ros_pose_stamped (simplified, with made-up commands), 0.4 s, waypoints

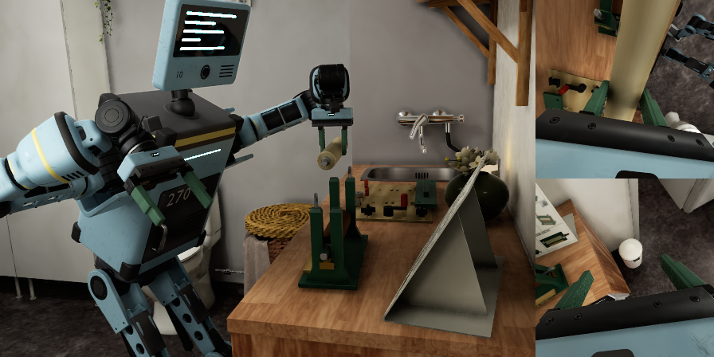R 464 -442 1140, 70 -6 -71, -8 -100 0, 110. L 442 246 1125, 0 0 -100, -96 -27 0, 49. Base. Camera 1073 -1136 1381, -51 83 -21, 86 52 -6
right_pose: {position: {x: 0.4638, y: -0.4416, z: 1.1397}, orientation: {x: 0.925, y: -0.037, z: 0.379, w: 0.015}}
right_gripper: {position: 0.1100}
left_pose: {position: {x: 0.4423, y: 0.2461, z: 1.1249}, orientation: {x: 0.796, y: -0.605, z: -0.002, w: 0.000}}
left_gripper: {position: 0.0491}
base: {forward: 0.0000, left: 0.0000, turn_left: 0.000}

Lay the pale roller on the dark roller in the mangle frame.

right_pose: {position: {x: 0.4636, y: -0.4419, z: 1.1399}, orientation: {x: 0.924, y: -0.037, z: 0.379, w: 0.015}}
left_pose: {position: {x: 0.4393, y: 0.0884, z: 1.1422}, orientation: {x: 0.802, y: -0.597, z: -0.001, w: 0.003}}
left_gripper: {position: 0.0401}
